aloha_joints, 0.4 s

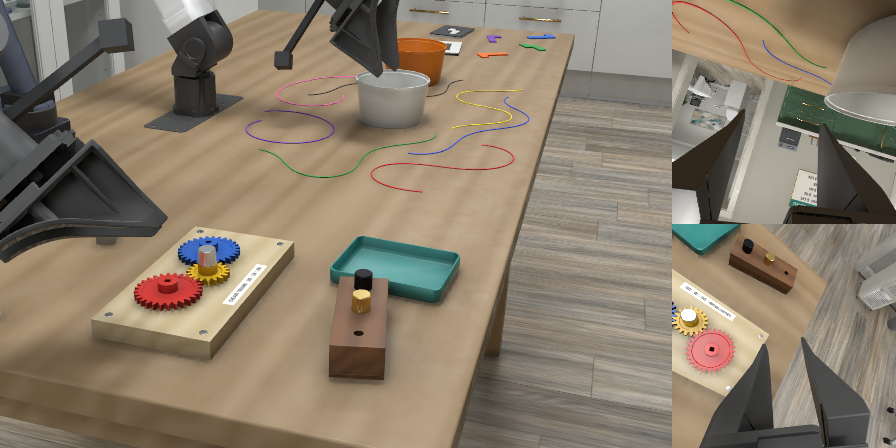R joints -19 -35 153 16 71 116, 360 -304 120, 75 9 -65, 56 -62 55, 34. L joints -4 -33 148 10 83 3, 358 297 103, 82 -7 -57, 0 99 -12, 75. Camera 708 -827 394, -32 85 -41, 94 35 2
[-0.073, -0.578, 2.584, 0.171, 1.442, 0.059, 1.00, -0.332, -0.618, 2.672, 0.280, 1.232, 2.016, 0.46]

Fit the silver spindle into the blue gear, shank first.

[-0.073, -0.578, 2.584, 0.171, 1.442, 0.059, 1.00, -0.279, -0.538, 2.546, 0.391, 1.252, 1.595, 0.46]
